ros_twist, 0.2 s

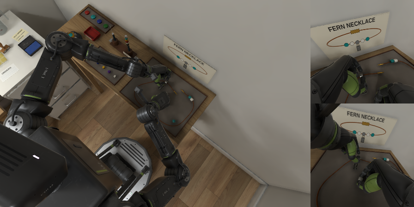R 486 19 918, 15 41 -90, 94 -35 0, 2, tips 17 34 124, 16 59 125, 6 44 72, -10 40 63, -21 39 57. L 571 30 938, -1 -48 -88, -100 1 1, 6, tips 18 -32 106, 18 -62 108, 6 -43 74, -10 -40 66, -22 -39 60. Base. Camera 244 -186 1795, 23 20 -95, 65 -76 -1

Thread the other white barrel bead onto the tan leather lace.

right_twist: {linear: {x: 0.001, y: 0.000, z: 0.012}, angular: {x: 0.00, y: 0.00, z: 0.00}}
right_gripper: {position: 0.000}
right_thumb: {thumb_x: 0.000, thumb_y: 0.000, thumb_z: 0.000}
right_index: {index_x: 0.000, index_y: 0.000, index_z: 0.000}
right_middle: {middle_x: 0.000, middle_y: 0.000, middle_z: -0.006}
right_ring: {ring_x: 0.000, ring_y: 0.000, ring_z: -0.006}
right_little: {little_x: 0.002, little_y: 0.000, little_z: -0.006}
left_twist: {linear: {x: 0.000, y: 0.000, z: 0.000}, angular: {x: 0.00, y: 0.00, z: 0.00}}
left_gripper: {position: 0.006}
left_thumb: {thumb_x: 0.000, thumb_y: 0.000, thumb_z: 0.000}
left_index: {index_x: 0.000, index_y: 0.000, index_z: 0.000}
left_middle: {middle_x: 0.000, middle_y: 0.000, middle_z: 0.000}
left_ring: {ring_x: 0.000, ring_y: 0.000, ring_z: 0.000}
left_little: {little_x: 0.000, little_y: 0.000, little_z: 0.000}
cmd_vel: {linear: {x: 0.000, y: 0.000}, angular: {z: 0.00}}
